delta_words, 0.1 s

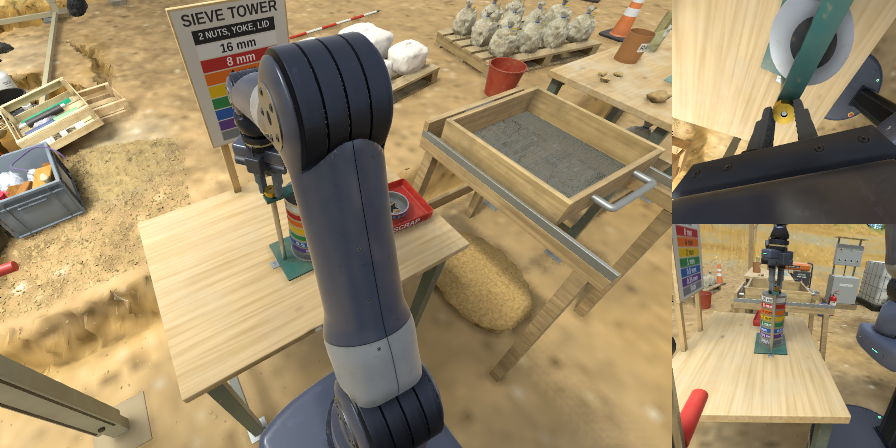R -144 503 538, 0 100 0, 95 0 -33, 27. Base. Camera 779, 0 76 65, 100 0 0

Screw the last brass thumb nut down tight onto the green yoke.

R left 1 cw 27 tipright 1 close 27 B500500500
